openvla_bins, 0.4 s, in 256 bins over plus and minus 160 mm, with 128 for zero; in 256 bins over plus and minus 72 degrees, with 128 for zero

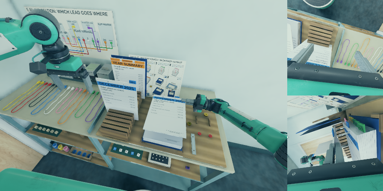R 255 36 772, -97 -15 20, 0 80 60, 4. L -260 -29 455, 0 71 70, -99 -11 11, 110. Base. Camera 679, 0 -71 -70

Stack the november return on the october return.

128 134 134 128 128 128 0 128 128 128 128 128 128 255 128 128 128
